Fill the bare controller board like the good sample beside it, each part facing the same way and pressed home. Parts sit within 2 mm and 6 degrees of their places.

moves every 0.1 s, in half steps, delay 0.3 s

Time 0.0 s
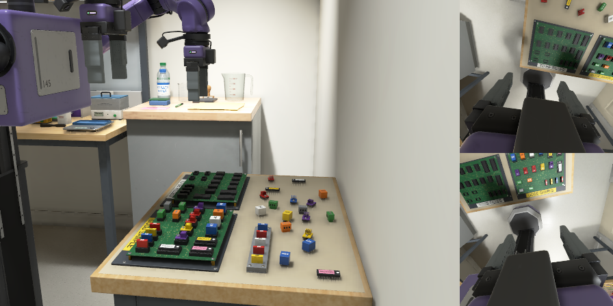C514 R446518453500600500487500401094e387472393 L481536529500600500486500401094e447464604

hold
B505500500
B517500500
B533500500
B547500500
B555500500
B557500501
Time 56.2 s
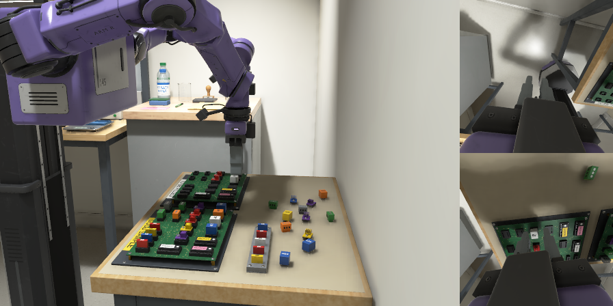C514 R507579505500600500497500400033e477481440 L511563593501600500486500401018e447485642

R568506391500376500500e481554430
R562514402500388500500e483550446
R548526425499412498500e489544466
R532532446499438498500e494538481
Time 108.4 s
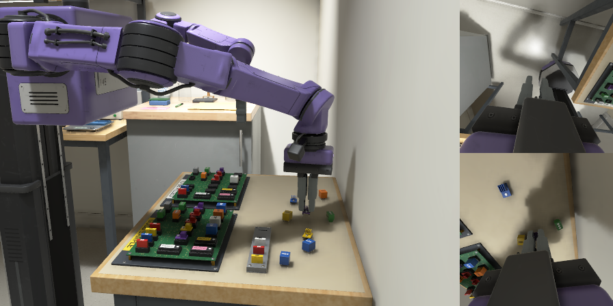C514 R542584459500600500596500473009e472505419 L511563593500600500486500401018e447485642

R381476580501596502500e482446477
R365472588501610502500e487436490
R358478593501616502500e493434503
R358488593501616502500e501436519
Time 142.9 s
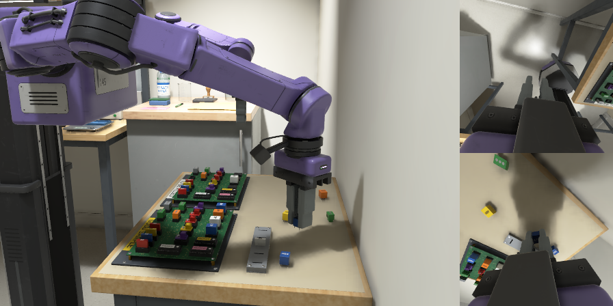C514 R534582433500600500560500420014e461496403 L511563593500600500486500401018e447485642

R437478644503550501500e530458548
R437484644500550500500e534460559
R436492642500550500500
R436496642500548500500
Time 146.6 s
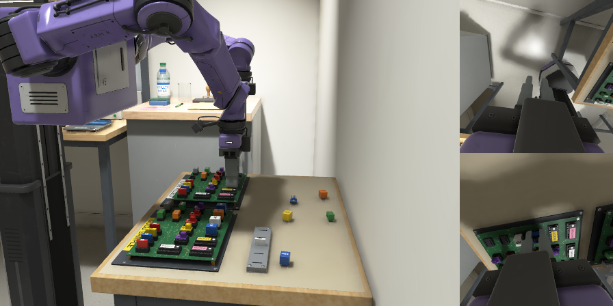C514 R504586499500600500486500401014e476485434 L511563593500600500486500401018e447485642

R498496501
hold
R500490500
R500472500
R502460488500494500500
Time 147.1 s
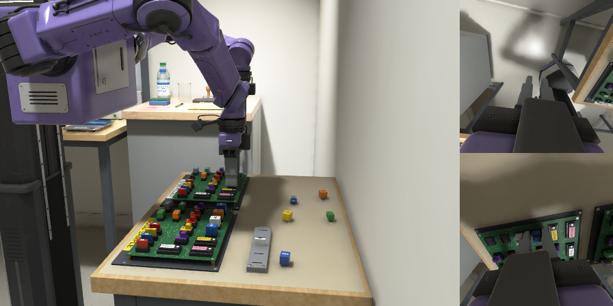C514 R504585499501600499486500401024e476484434 L511563593501600500486500401018e447485642

R506466472501486502500
R514480438501472502500e479502442
R522492405501456502500e470518415
R531500372500440500500e456524395
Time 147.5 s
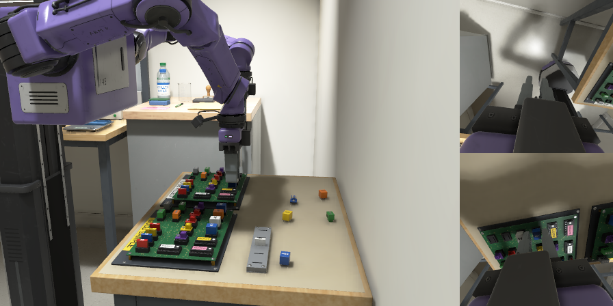C514 R504580498501600499487500401024e475481432 L511563593500600500486500401018e447485642

R535500350500430500500e446528390
R537500339498424501500e438534393
R538500336498422501500e433534402
R537504334498420501500e434538414
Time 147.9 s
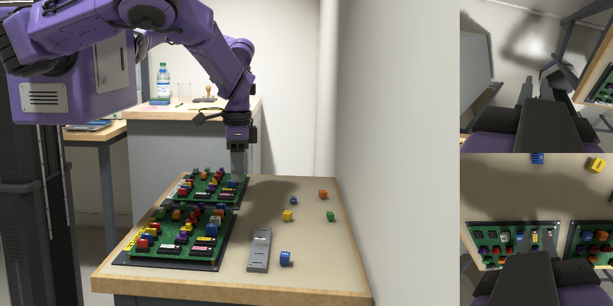C514 R507579486501600500509500400024e471483421 L511563593500600500486500401018e447485642

R539508334498420501500e437538428
R539514334498420501500e445540442
R539518334498422501500e452538455
R538522341500424500500e461534466
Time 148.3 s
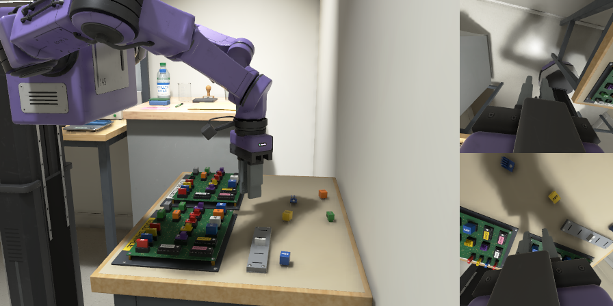C514 R515579455501600500556500417024e457490401 L511563593501600500486500401018e447485642

R535520355500430500500e471530477
R527516379499442498500e481528484
R522510409497456499500
R512508444497472499500
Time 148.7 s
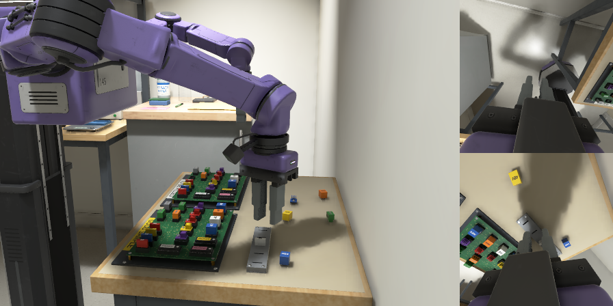C514 R522582427500600501586500449024e450497394 L511563593501600500486500401018e447485642

R509502473
hold
hold
hold
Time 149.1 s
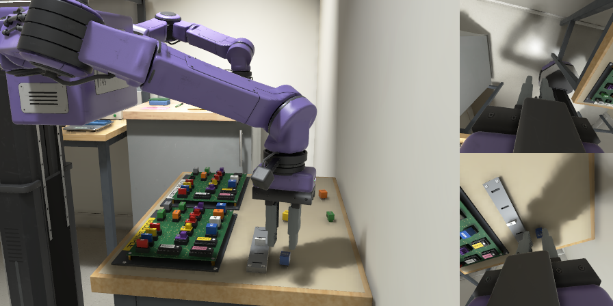C514 R525584412500600500596500472024e449499393 L511563593501600500486500401018e447485642

hold
R500516500500498500500
R500528500
R500536500
R502530499
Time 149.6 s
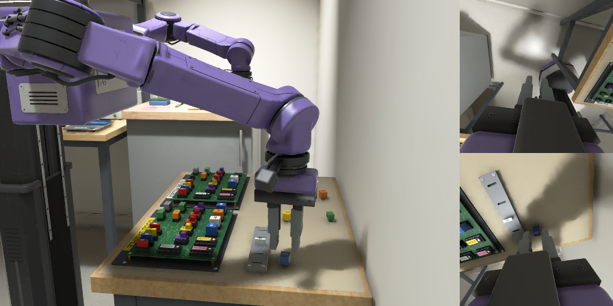C514 R525584412500600500596500473024e449499393 L511563593501600500486500401018e447485642

R501520502
R500510500500500500476
hold
hold
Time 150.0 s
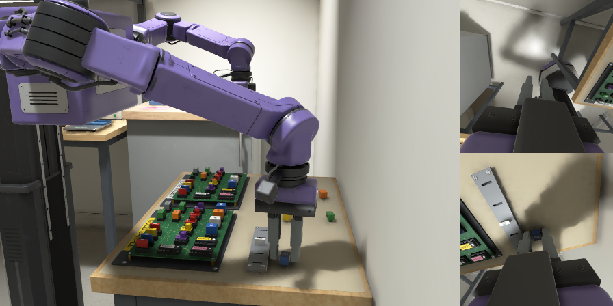C514 R526589412500600500597500474024e451501394 L511563593501600500486500401018e447485642

hold
R500496500
R500472500
R500448504500498500500
R497446519500492500500
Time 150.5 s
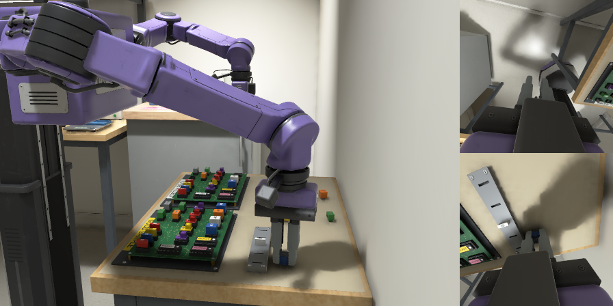C514 R526590412500600500597500474014e451501394 L511563593501600500486500401018e447485642

R493462542500482500500
R488480578500468500500e506494504
R486486611500452500500e515496511
R480486639500440500500e524496518
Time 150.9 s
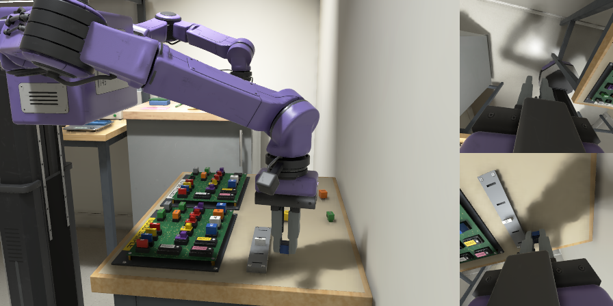C514 R526584413500600500597500475014e449499393 L511563593500600500486500401018e447485642

R477484653500434500500e537494528
R474482661500432500500
R475482663501432502500
R475486663501430502500e560494558
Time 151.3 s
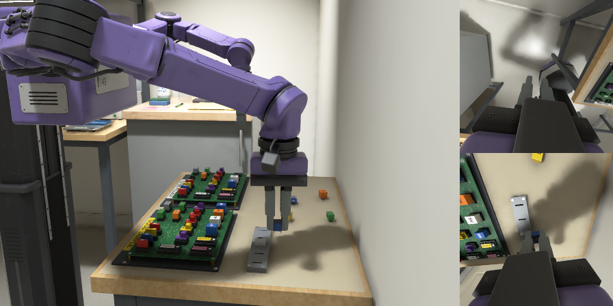C514 R523581429500600500600500499014e451497395 L511563593500600500486500401018e447485642

R475490663503430501500e560498564
R475494663502430499500e561504573
R475496663502430499500e564508586
R475498665500430500500e564514597
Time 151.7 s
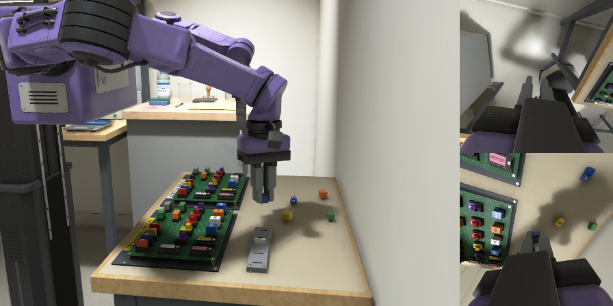C514 R518577459500600499590500543014e463496405 L511563593501600500486500401018e447485642

R475500665500430500500e559516604 Le500500500
R475500665502432499500e553520612
R474502661502432499500e544520616
R476500650502436499500e535518615
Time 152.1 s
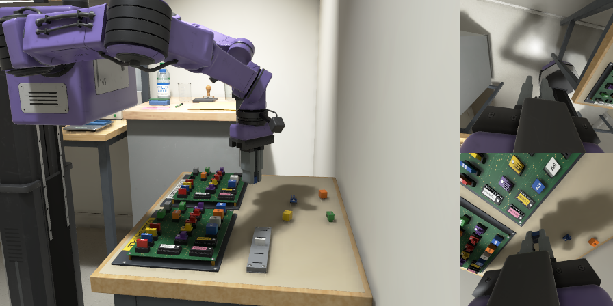C514 R514577487500600499565501576014e473497421 L511563593501600500486500401018e447484642

R480500633502444499500e526522604
R485506603502456499500
R490516573502470499500
R494532539502484499500
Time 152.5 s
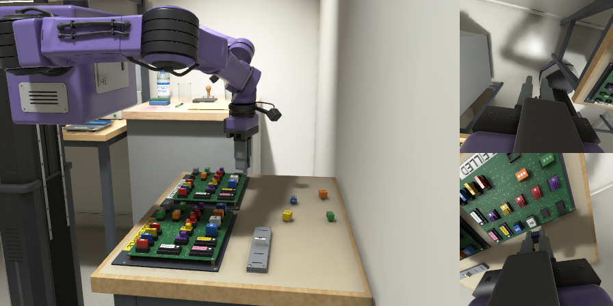C514 R510577511500600499536501593014e479500436 L511563593501600500486500401018e447485642

R498540516
R499534503500498500500
hold
hold
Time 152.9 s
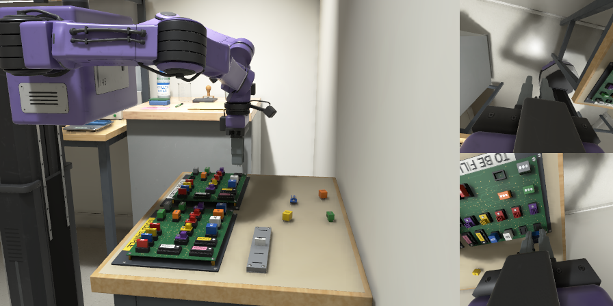C514 R507580526500600500515500599014e481504449 L511563593501600500486500401018e447485642

hold
hold
R501506497
R501510497
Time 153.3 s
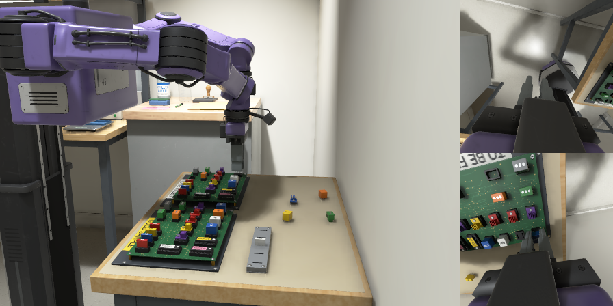C514 R507584526500600500514500599014e481505450 L511563593501600500486500401018e447485642

R500512496
hold
R500504500
R501504504
R501510502
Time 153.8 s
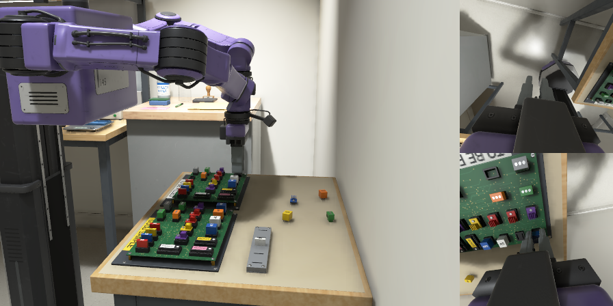C514 R507585526500600500514500599014e481506449 L511563593501600500486500401018e447485642

R500516500e498516501
R500522500
R500528500
R499530498
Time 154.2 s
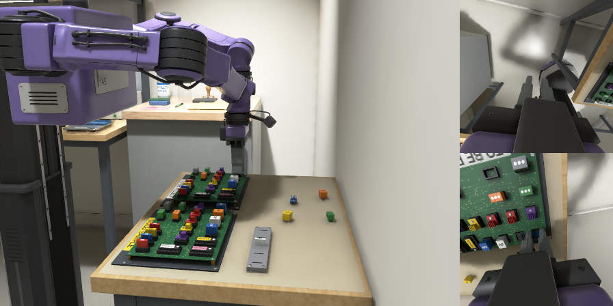C514 R507585526500600500514500599014e481506450 L511563593501600500486500401018e447485642

R499526498
R499514498
R499500498
R499496498
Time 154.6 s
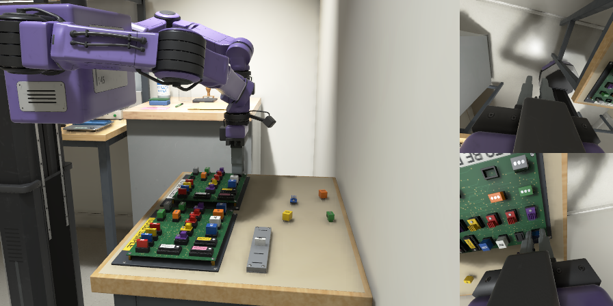C514 R507585526501600500514500599014e480507450 L510562593501600500486500401018e447484642

hold
hold
R500496500
hold
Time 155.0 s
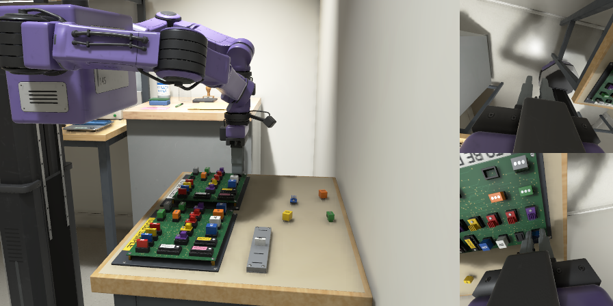C514 R507585526500600500514500599014e480506450 L511563593500600500486500401018e447485642

hold
hold
R500496500
R500492500
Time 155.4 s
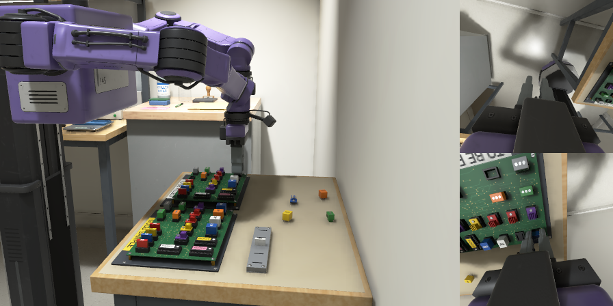C514 R507585526500600500514500599014e480506450 L511563593501600500486500401018e447484642

hold
hold
hold
hold
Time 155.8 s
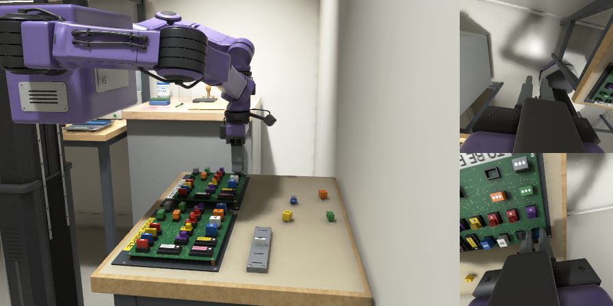C514 R507584526500600500514500599014e481505450 L511563593501600500486500401018e447484642

R500500500501500502500
R499500498502500506500
R499504498
R499506498
R499508498
R499506498
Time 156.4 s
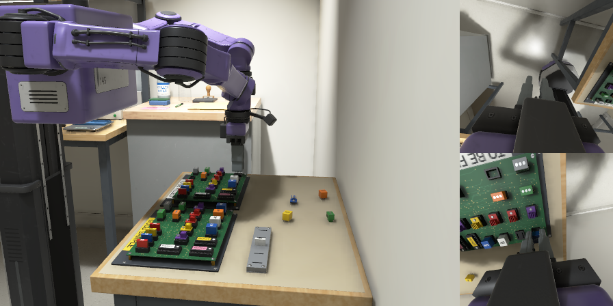C514 R507584526499600500514500599014e481506449 L511563593501600500486500401018e447484642

R498504501
R500504504
R499506503
R500506500
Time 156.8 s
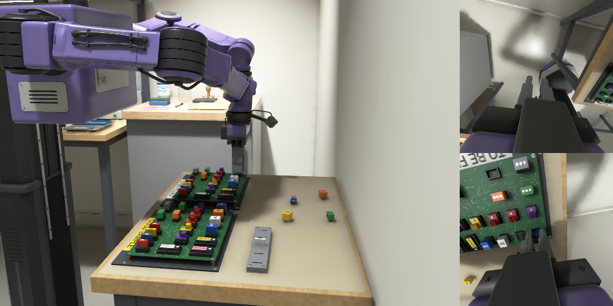C514 R507585525498600501514499599014e480506449 L511563593501600500486500401018e447484642

hold
hold
R499510498 Le494512502
R499516498
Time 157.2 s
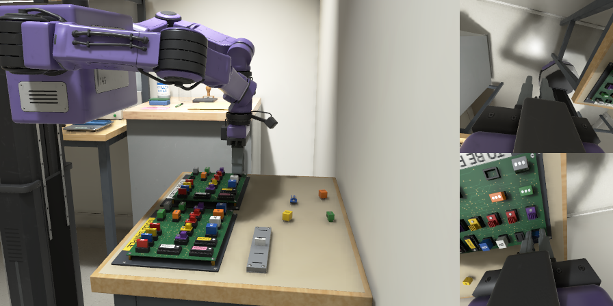C514 R507585526498600501514499599014e480507450 L511563593501600500486500401018e447484642

R499524498
R499530498
R499532498
R499528498
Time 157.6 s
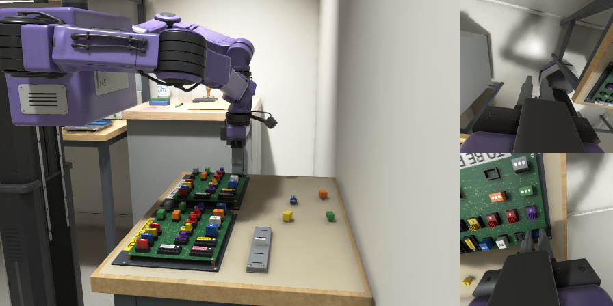C514 R507585526498600501514499599014e481507449 L511563593501600500486500401018e446486643

R500512500
R500496500
R500492500
hold
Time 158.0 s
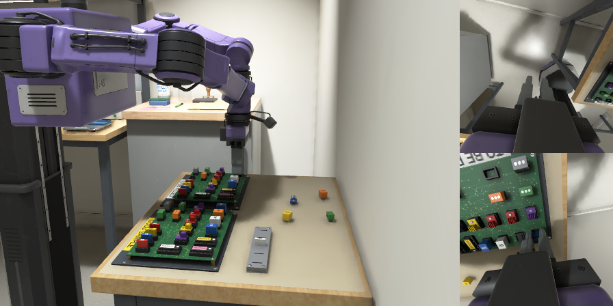C514 R507585526499600501514499599014e481507450 L510563593501600500486500401018e446486642

hold
hold
hold
hold
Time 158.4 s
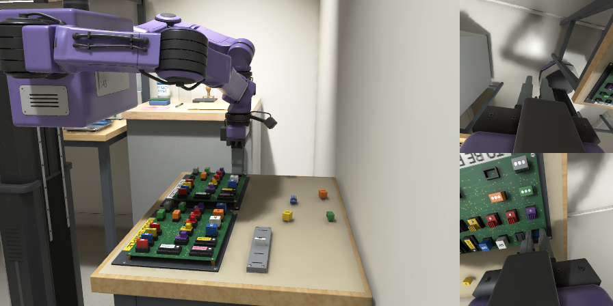C514 R507585526499600501514500599014e481507449 L511563593500600500486500401018e446486643

R500492500501500502510
hold
hold
hold
R499492498
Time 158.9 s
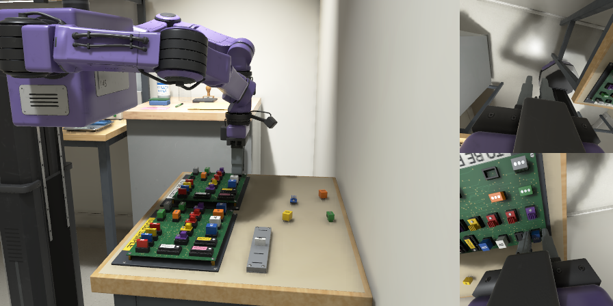C514 R507584526498600501514499599024e481506449 L511563593501600500486500401018e446486643

R499472498e501488497
R508462493500506500500e500486489
R523466482499518498500
R551482465499538496505
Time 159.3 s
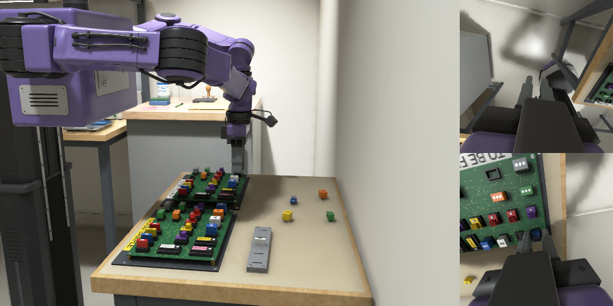C514 R507584526498600501514499599024e481506449 L511563593500600500486500401018e446486643

R581492444499560492500
R608504425500580489500e499494477
R626518411501594487500e498502479
R634526404501600487500e499514492
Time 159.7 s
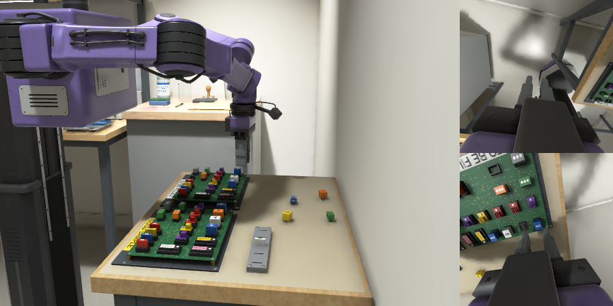C514 R514579521500600501532500595029e481502447 L511563593501600500486500401018e446486643

R639526400502604484500e501516502
R634516404505600485500
R622508413507592484500
R602504427507576486500
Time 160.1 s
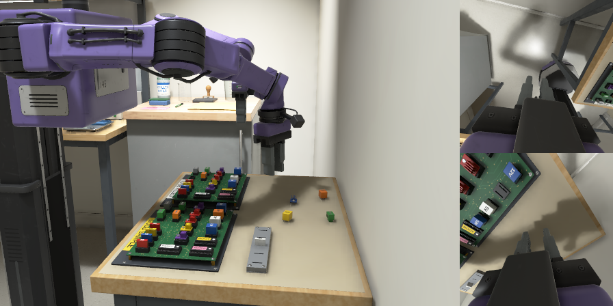C514 R536582506507600499577495563029e480504445 L511563593501600500486500401018e446486643

R575504446506556489500
R549504466503536492500
R524504484502518495500
hold
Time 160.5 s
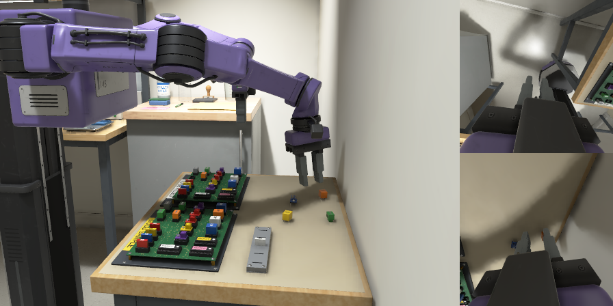C514 R555583493514599498597487520029e480506448 L511563593501600500486500401018e446486643

hold
hold
R500512500
R501524502
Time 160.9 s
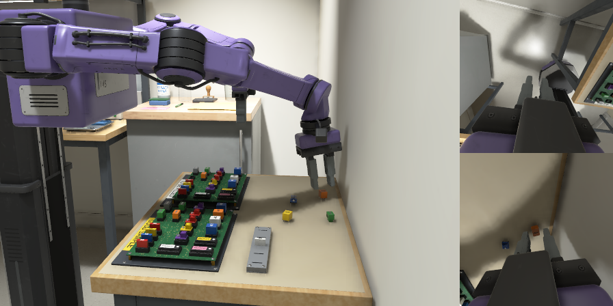C514 R558584491516599498598485512029e481507449 L511563593501600500486500401018e446486643

R501532502
R501528502
R500518500
R500510500500500500471
